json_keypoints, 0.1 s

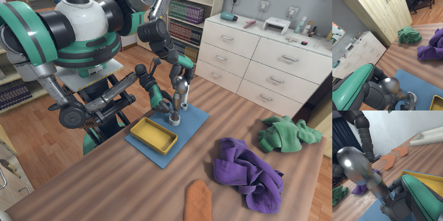R 465 77 87, 76 41 -51, 47 -88 0, 14, tips 15 27 124, 15 67 125, 7 45 62, -10 42 56, -22 42 51. L 470 79 212, 0 -1 -100, -47 -89 1, 24, tips 14 -26 124, 18 -65 126, 4 -65 126, -12 -65 122, -28 -60 109. Base. Camera 730 -357 579, -42 57 -71, 78 62 4
{"right": {"points": [374.1, 28.6, 148.2, 456.8, 92.3, 86.7, 472.8, 62.3, 86.6], "thumb": [14.8, 27.0, 123.6], "index": [14.9, 66.9, 125.2], "middle": [6.6, 45.2, 62.3], "ring": [-10.0, 42.2, 56.0], "little": [-21.9, 42.2, 50.9]}, "left": {"points": [470.5, 80.1, 331.9, 459.6, 59.3, 212.2, 480.3, 98.6, 211.7], "thumb": [13.9, -25.5, 124.3], "index": [17.6, -64.9, 125.6], "middle": [4.3, -64.9, 125.7], "ring": [-12.0, -64.6, 121.5], "little": [-27.8, -60.3, 109.3]}, "base": [0.0, 0.0, 0.000]}

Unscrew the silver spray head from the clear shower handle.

{"right": {"points": [368.4, 40.8, 147.2, 460.4, 87.9, 85.3, 467.6, 69.2, 85.1], "thumb": [20.0, 65.3, 105.8], "index": [23.7, 24.8, 102.5], "ring": [-10.4, 41.7, 56.7], "little": [-21.5, 42.3, 50.7]}, "left": {"points": [470.5, 80.4, 332.6, 470.1, 65.7, 212.6, 470.0, 95.3, 212.6], "thumb": [17.2, -67.6, 105.3], "index": [19.9, -39.0, 115.8], "middle": [4.9, -52.9, 121.3], "ring": [-11.5, -58.8, 119.4], "little": [-27.7, -60.2, 109.3]}, "base": [-0.1, -0.1, 0.000]}
